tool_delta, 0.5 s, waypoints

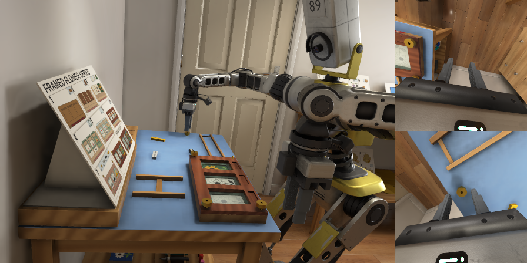R -9 365 1282, 0 100 0, -12 0 -99, 45. L 212 282 487, 0 100 0, 11 0 -99, 36. Base. Camera 403, 3 28 96, 99 -10 0

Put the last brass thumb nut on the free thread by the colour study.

R500501516500500500492 B500500500
